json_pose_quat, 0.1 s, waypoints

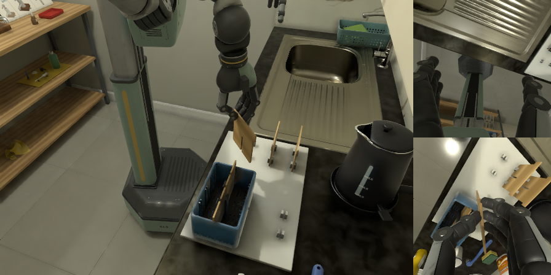R 343 -535 238, 12 5 -99, 90 43 13, 0, tips 0 -9 144, 23 7 146, 0 7 146, -23 7 146. L 481 -61 342, 0 0 -100, 0 -100 0, 126, tips 0 76 145, 23 -74 147, 0 -74 147, -23 -74 147. Base. Camera 310 -1156 693, -6 75 -66, 100 7 -1
{"right": {"position": [0.343, -0.535, 0.238], "rotation": [0.038, 0.533, 0.844, 0.052], "gripper": 0.000, "thumb": [0.000, -0.009, 0.144], "index": [0.023, 0.007, 0.146], "middle": [0.000, 0.007, 0.146], "ring": [-0.023, 0.007, 0.146]}, "left": {"position": [0.481, -0.061, 0.342], "rotation": [0.001, -1.000, 0.000, 0.001], "gripper": 0.126, "thumb": [0.000, 0.076, 0.145], "index": [0.023, -0.074, 0.147], "middle": [0.000, -0.074, 0.147], "ring": [-0.023, -0.074, 0.147]}, "base": [0.000, 0.000, 0.000]}

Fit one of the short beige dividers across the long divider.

{"right": {"position": [0.300, -0.648, 0.239], "rotation": [0.021, 0.288, 0.956, 0.057], "thumb": [0.000, 0.014, 0.131], "index": [0.023, -0.005, 0.141], "middle": [0.000, -0.007, 0.140], "ring": [-0.023, -0.005, 0.140]}, "left": {"position": [0.482, -0.062, 0.342]}}
